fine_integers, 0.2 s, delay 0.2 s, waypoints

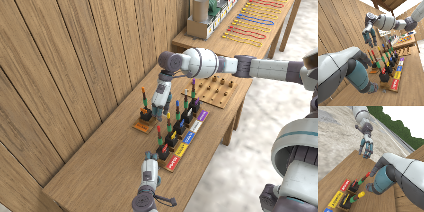R 641 111 303, -1 6 -100, -6 100 6, 15, tips 22 34 154, 23 83 155, 9 55 93. L 540 319 215, 22 -52 -83, -59 60 -54, 68, tips 21 -14 153, 30 -102 155, 6 -102 155. Base. Camera 150 735 1242, 42 -52 -74, -82 -57 -7
64143,11110,30301,996,-31258,-968,1484,2164,3355,15362,2308,8283,15469,867,5475,9323,54012,31933,21546,-10467,27860,-9169,6797,2121,-1376,15299,2980,-10194,15465,604,-10230,15469,0,0,0

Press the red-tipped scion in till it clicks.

63965,13000,28291,1128,-31279,-937,1548,2183,3357,15365,2332,8326,15482,862,5461,9235,54002,31878,21487,-10473,27868,-9176,6945,2104,-1386,15284,2983,-10193,15467,607,-10251,15434,-26,-37,2
